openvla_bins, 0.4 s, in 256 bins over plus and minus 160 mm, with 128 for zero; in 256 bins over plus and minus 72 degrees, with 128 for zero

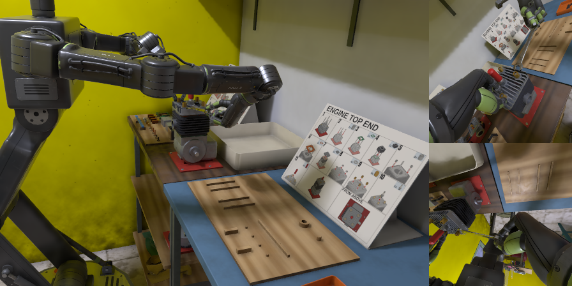R -18 -95 1118, -86 -13 49, 1 97 26, 0, tips 16 40 124, 17 52 126, 6 46 62, -10 44 55, -22 42 50. L -130 -164 1334, 4 96 28, -98 -2 21, 0, tips 15 -36 124, 16 -59 125, 6 -44 67, -9 -40 58, -21 -39 53. Base. Camera 559, 4 -94 -35

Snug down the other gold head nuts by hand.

128 128 128 128 128 128 0 128 128 128 128 128 128 128 128 128 128 128 128 128 128 128 128 128 129 123 179 141 0 128 128 128 128 128 128 128 128 127 127 127 127 128 127 127 128 128 128
